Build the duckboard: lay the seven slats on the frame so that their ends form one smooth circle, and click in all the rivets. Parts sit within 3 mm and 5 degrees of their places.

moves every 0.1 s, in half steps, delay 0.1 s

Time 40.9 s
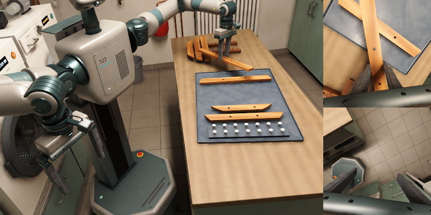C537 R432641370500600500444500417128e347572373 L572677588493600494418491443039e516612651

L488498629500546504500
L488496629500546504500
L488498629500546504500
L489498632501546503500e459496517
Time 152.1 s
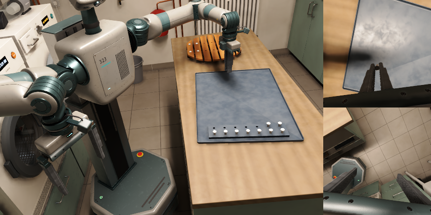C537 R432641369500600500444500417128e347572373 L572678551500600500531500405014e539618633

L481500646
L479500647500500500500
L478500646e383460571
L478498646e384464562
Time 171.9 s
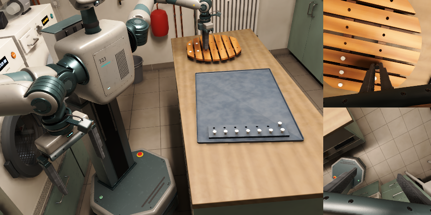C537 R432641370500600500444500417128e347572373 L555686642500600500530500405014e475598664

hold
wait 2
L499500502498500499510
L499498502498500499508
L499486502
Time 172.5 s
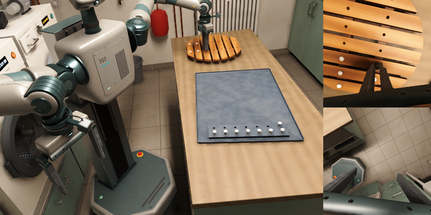C537 R432641370500600500444500417128e347572373 L555687642500600500530500405014e476598664

L498472499e494504501
L498472499e494504501
L498482499500500500493e497502501
hold
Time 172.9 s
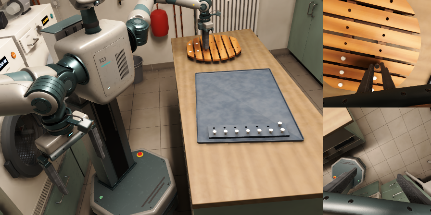C537 R432641370500600500444500417128e347572373 L555684642500600499530499405022e475599664

L500500500
L498510499
L497522501
L497532501
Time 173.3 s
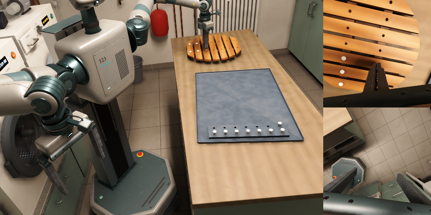C537 R432641370500600500444500417128e347572373 L555684642500600499530499405003e475599664

L497536501
L497530501
hold
hold
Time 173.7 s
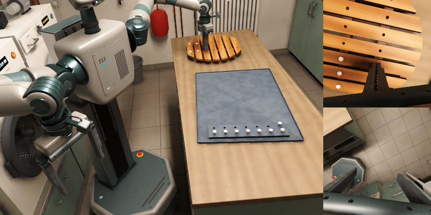C537 R432641369500600500444500417128e347572373 L555688642500600499530499405003e476599664

hold
L498506503
L498498503
L498494503
L499494502500500500519
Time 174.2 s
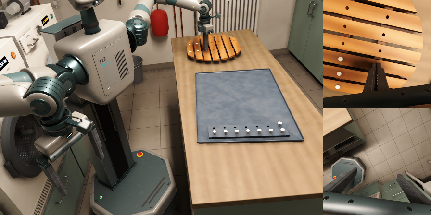C537 R432641369500600500444500417128e347572373 L555688642500600499530499405003e476599664

L499494502
L498498499
L497504501
L499508502
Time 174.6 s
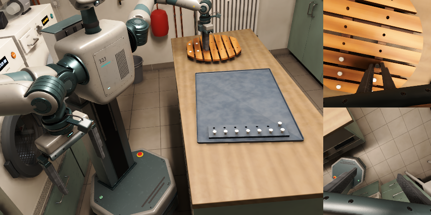C537 R432641370500600500444500417128e347572373 L555688642500600499530499405022e476599664

L499508502
L499504502500500500478
L497500501
L497498501
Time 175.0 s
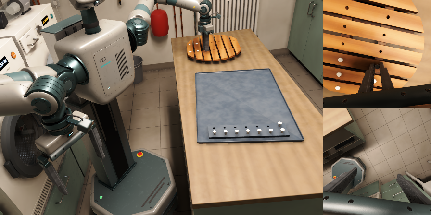C537 R432641370500600500444500417128e347572373 L555689642500600499530499405017e476599664

L497496501
L497494501e497504501
Le497504501
hold
hold
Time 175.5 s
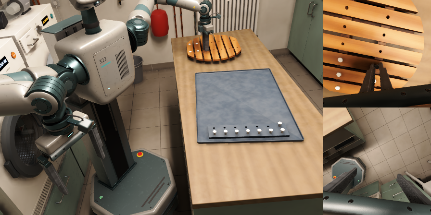C537 R432641370500600500444500417128e347572373 L555689642500600499530499405013e476599664

hold
L497494501501500498515
hold
hold
hold
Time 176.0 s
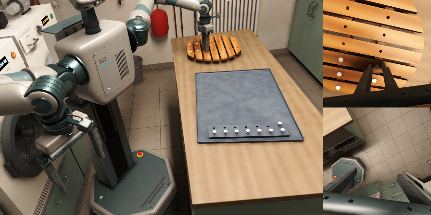C537 R432640370500600500444500417128e347572373 L555688642500600499530499405028e475599664

L498494499
L499474497
L501454487
L512444454e518498497
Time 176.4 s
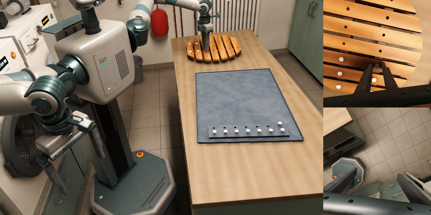C537 R432641370500600500444500417128e347572373 L555686642501600500530499405028e475599664

L520448414
L530464382
L534480368
L538490363499500502500
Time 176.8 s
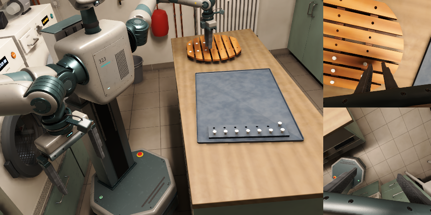C537 R432641370500600500444500417128e347572373 L559679628501600500530500405028e480598663

L537496361e608530473
L537498361e612538468
L537498361
L537496361
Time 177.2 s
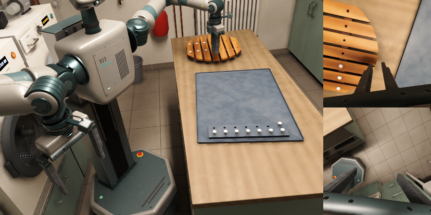C537 R432641369500600500444500417128e347572373 L565678605500600500531500405028e497602659

L537498361
L538498359
L538498359
L537498361500500500500
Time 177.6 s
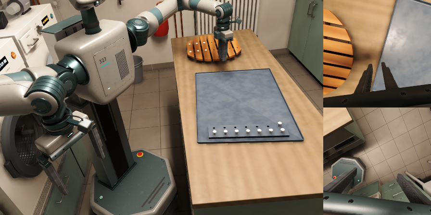C537 R432641369500600500444500417128e347572373 L571678582500600500531500405028e517609651

L535498359
L537496361
L537496361
L537496361e599536382
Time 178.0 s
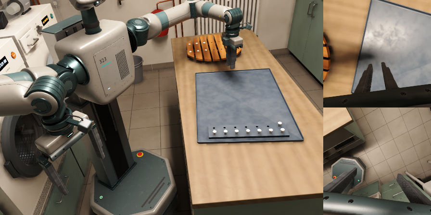C537 R432641369500600500444500417128e347572373 L578678558500600500531500405028e536618635

L537498361e590526382
L537498361
L537498361
L537496361
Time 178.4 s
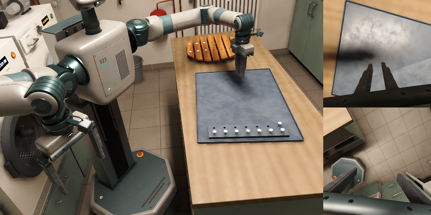C537 R432641369500600500444500417128e347572373 L583678538499600500531500405028e551623616

L537498361
L537498361
L536498362
L539498362
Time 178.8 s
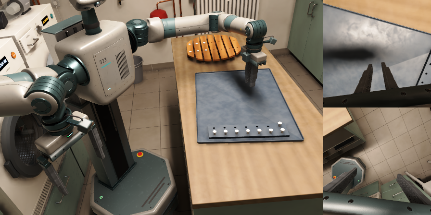C537 R432641369500600500444500417128e347572373 L590678512499600500531500405028e562626593

L539496362
L539496362
L538498363
L538504363
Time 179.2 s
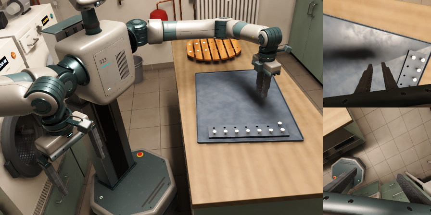C537 R432641369500600500444500417128e347572373 L597678488499600500531501405028e567626570

L538510363
L536522369
L533534382
L525544414
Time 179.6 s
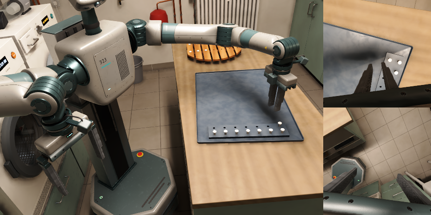C537 R432641369500600500444500417128e347572373 L602680466499600500531501405028e567625545

L515546448
L508534479
L505518496
hold
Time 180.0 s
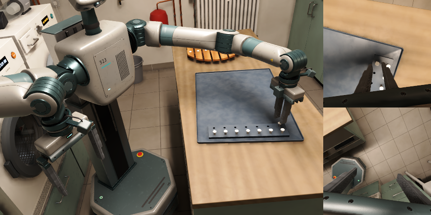C537 R432641369500600500444500417128e347572373 L605686456499600500530501405028e564626531

hold
hold
hold
hold
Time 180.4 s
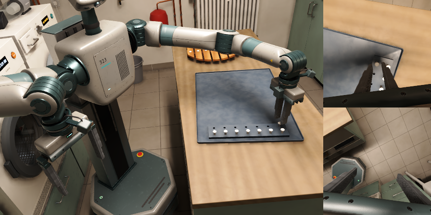C537 R432641369500600500444500417128e347572373 L605687456500600500530500405028e564627531

L500500504
hold
L500498504
L500498504
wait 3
L499518502
L501536503
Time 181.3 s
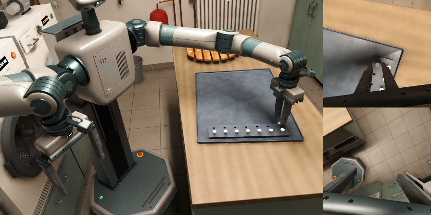C537 R432641369500600500444500417128e347572373 L605687457500600500530500405028e564627531

L501540503
L501530503
hold
hold
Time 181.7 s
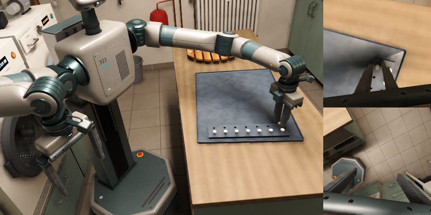C537 R432641369500600500444500417128e347572373 L606693457500600500531500405028e563630531

hold
L498498503500500500472
hold
hold
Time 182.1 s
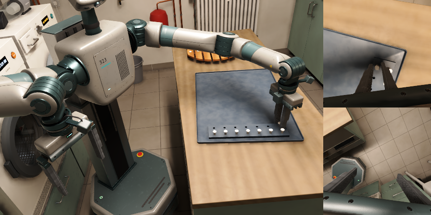C537 R432641369500600500444500417128e347572373 L606693457500600500531500405026e563630531

hold
L499496502
L498480503
L499460506
L495434523
L491420549
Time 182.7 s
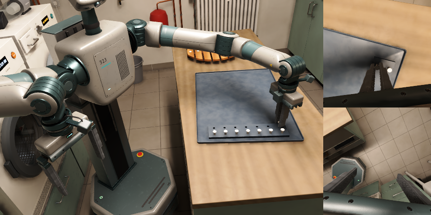C537 R432641369500600500444500417128e347572373 L606691457500600500530500405014e563629531

L484428582
L480444612
L476468631
L475484640
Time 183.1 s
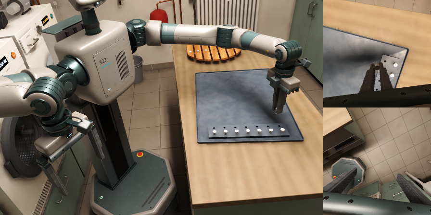C537 R432641369500600500444500417128e347572373 L604681464501600500531500405014e567625544

L473494643
L473498643
L473500643
L473500643
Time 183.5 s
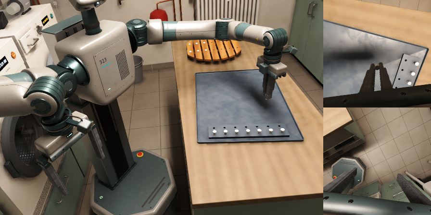C537 R432641369500600500444500417128e347572373 L600678490501600500530499405014e567626567

L473502643
L473502643
L474500641
L474500641
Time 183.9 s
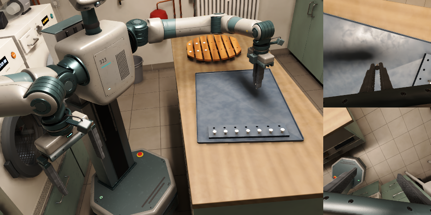C537 R432641369500600500444500417128e347572373 L596678513501600500531499405014e563626590

L474500641
L472500640
L472498640
L472498640
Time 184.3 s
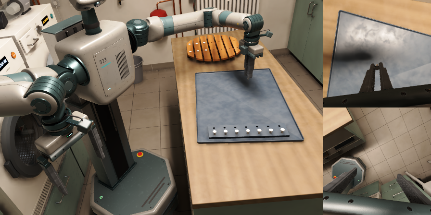C537 R432641369500600500444500417128e347572373 L592678536500600500531500405014e554624611

L472498640
L473498639
L473498639
L473498639
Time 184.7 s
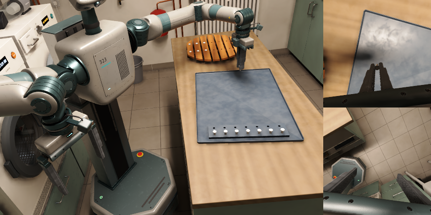C537 R432641370500600500444500417128e347572373 L588678556500600500530500405014e541620630

L474498641
L473500639
L472498640
L473498639
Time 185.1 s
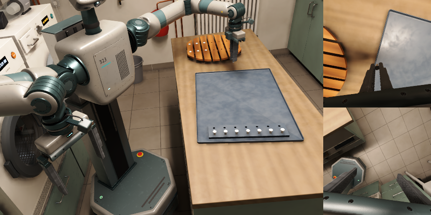C537 R432641370500600500444500417128e347572373 L584678582500600500530500405014e526614644

L473498639e408464554
L473500639
L473498639
L472500640
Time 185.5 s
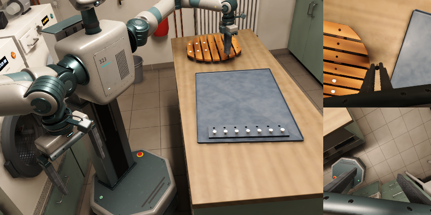C537 R432641370500600500444500417128e347572373 L580678605500600500530500405014e510607654

L472498640
L472498640
L473498639e435488521
L473498639
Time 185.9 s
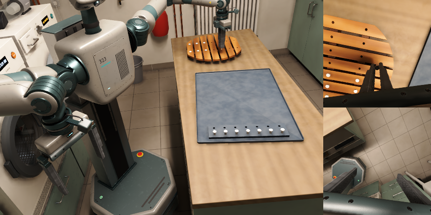C537 R432641370500600500444500417128e347572373 L576679628499600499530500405014e498602659

L473500639
L473504639
L473508634
L476512626
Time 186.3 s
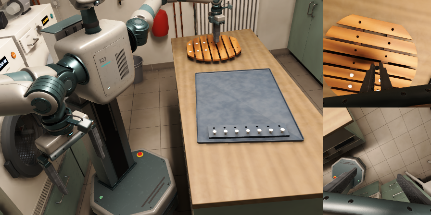C537 R432641370500600500444500417128e347572373 L572679651499600499530499405014e489600662

L478516600
L485520570e493510503
L490516539
L496508518
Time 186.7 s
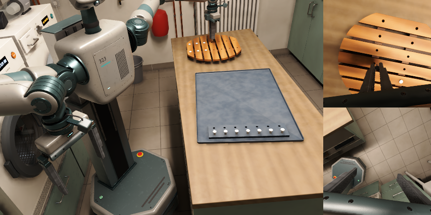C537 R432641370500600500444500417128e347572373 L569681668499600499530499405014e486600662

hold
hold
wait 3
L497496498
L496496495
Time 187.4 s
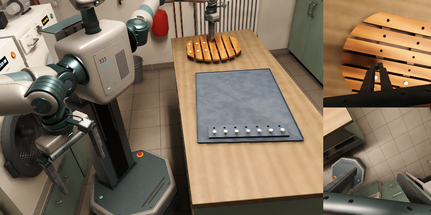C537 R432641370500600500444500417128e347572373 L569683671500600500531500405014e486601663

hold
hold
hold
L498504499
L497510498
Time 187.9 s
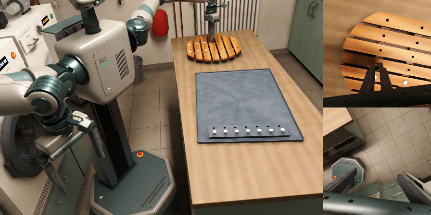C537 R432641370500600500444500417128e347572373 L568683671500600500530500405014e485601663

L497514498
L497516498
L498516499
L498518499
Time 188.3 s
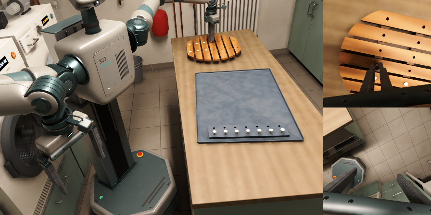C537 R432641370500600500444500417128e347572373 L568686670500600500531500405014e486601663

hold
hold
L497500501
hold
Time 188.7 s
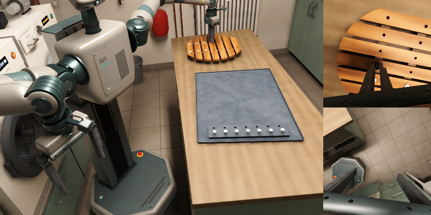C537 R432641370500600500444500417128e347572373 L568688670500600500531500405014e486602663

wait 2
L497498501498500499510
L497496501498500499508
L497484501
L498470499
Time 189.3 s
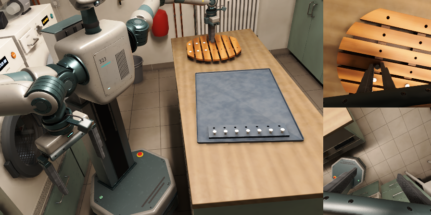C537 R432641370500600500444500417128e347572373 L568688670500600499530499405022e486602663

L498470499
L498480499500500500485
hold
L497500501
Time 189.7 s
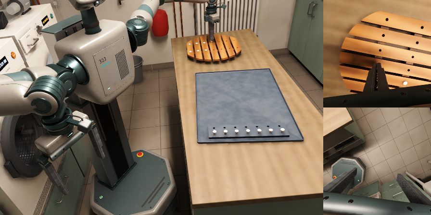C537 R432641370500600500444500417128e347572373 L568684670500600499530499405003e485601663

L497510501
L497520501
L498530499
L498534499e504514500
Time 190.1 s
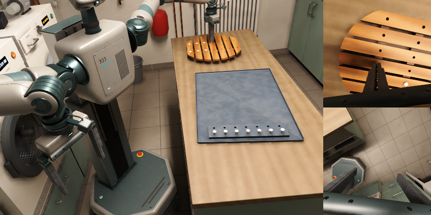C537 R432641370500600500444500417128e347572373 L568686670500600499530499405003e486601663

L498530499
hold
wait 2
L497506501
L497498501
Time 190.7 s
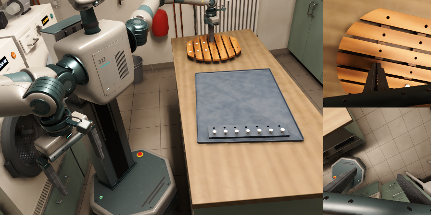C537 R432641369500600500444500417128e347572373 L568688670501600500531499405003e486602663

L497494501
L497494501500502500519
hold
L498498499
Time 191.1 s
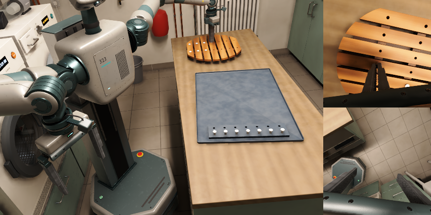C537 R432641370500600500444500417128e347572373 L568688670500600499530499405020e486602663

L498502499
L498508499
L497508501
L497504501500500500478
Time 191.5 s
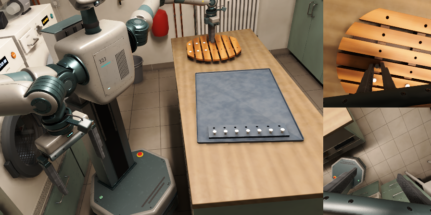C537 R432641370500600500444500417128e347572373 L568688670500600500530500405022e486602663

hold
L497496501
L497494501
L497492501
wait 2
L497492501500500500514
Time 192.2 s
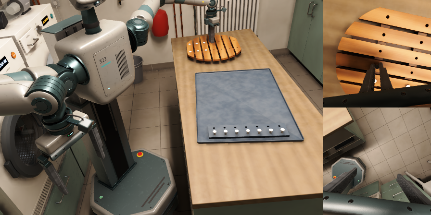C537 R432641370500600500444500417128e347572373 L568689670500600499530499405014e486602663

hold
hold
hold
L498496499
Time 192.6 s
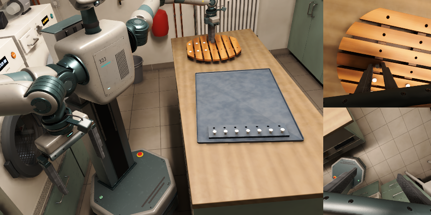C537 R432641370500600500444500417128e347572373 L568688670500600499530499405028e486602663

L498476496
L497452486
L494442449e480486502
L490446409e483484501
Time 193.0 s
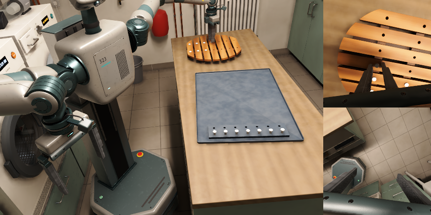C537 R432641370500600500444500417128e347572373 L568687670500600499530499405028e486601663

L487464377e487492502
L486478360
L485490354
L485496354
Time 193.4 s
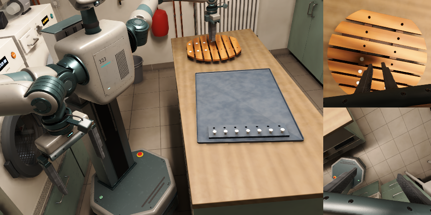C537 R432641370500600500444500417128e347572373 L567678653500600500530500405028e483599663

L485498354e530502493
L486498352e537510493
L484498351e549518490
L486498352
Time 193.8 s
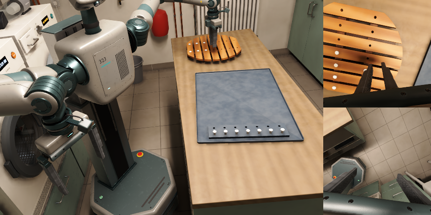C537 R432641370500600500444500417128e347572373 L565678629500600500530500405028e487599662

L486498352
L485498354
L485498354
L485498354
